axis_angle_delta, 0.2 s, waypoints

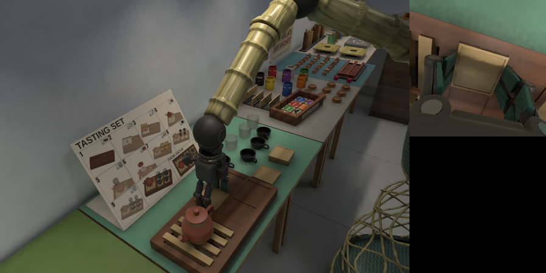R 778 158 803, 0 0 -100, -46 -89 0, 75. Camera 679 811 1460, 14 -82 -56, -99 -14 -4

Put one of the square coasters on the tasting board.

position: 0.0 0.0 0.0; rotation: -0.96 0.12 -0.27 0.1; gripper: 8.5
